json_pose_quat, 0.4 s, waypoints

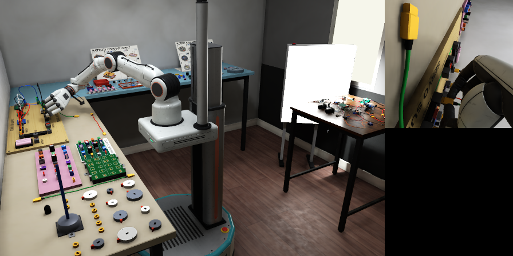R 619 -521 896, 88 -6 -47, 10 99 5, 0, tips 22 51 153, 26 82 155, 9 64 89, -15 61 79, -31 59 72. Base. Camera 604 1379 1516, -41 -82 -39, -89 45 -2
{"arm": {"position": [0.619, -0.521, 0.896], "rotation": [0.513, 0.057, 0.857, -0.004], "gripper": 0.000, "thumb": [0.022, 0.051, 0.153], "index": [0.026, 0.082, 0.155], "middle": [0.009, 0.064, 0.089], "ring": [-0.015, 0.061, 0.079], "little": [-0.031, 0.059, 0.072]}, "base": [0.000, 0.000, 0.000]}

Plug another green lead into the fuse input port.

{"arm": {"position": [0.621, -0.522, 0.890], "rotation": [0.513, 0.057, 0.856, -0.002], "thumb": [0.029, 0.066, 0.147], "index": [0.029, 0.064, 0.146], "ring": [-0.015, 0.062, 0.079], "little": [-0.030, 0.059, 0.072]}}
